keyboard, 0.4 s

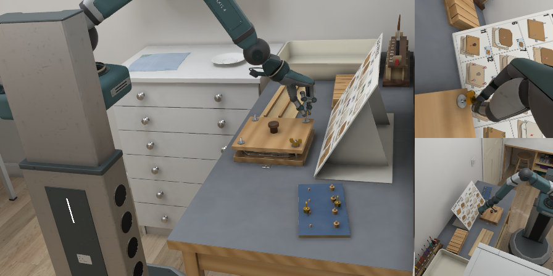R 217 621 1374, 14 95 -27, 94 -4 33, 0, tips 16 40 124, 16 53 125, 6 45 63. Base. Camera 711, -5 44 90, 99 12 0

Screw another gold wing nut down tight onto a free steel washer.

> f6
